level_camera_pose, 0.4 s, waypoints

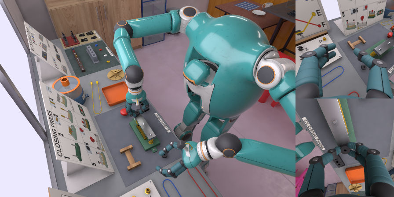R -57 708 606, 0 100 4, -98 1 -22, 16, tips 0 -18 145, 12 15 146, -12 16 146. L 43 648 325, -81 58 9, 10 -1 99, 44, tips 0 31 145, 12 -30 146, -12 -30 147. Base. Camera 809, -1 71 70, 100 1 0
R486677401500600504402501478016t500500500i500500500m500500500 L511662331419558509510499599044t500500500i500500500m500500500 B500500500

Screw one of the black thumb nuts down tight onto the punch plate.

R486677401500600503419498558001t500513495i500490496m500490496 L511662331419558509510499599045
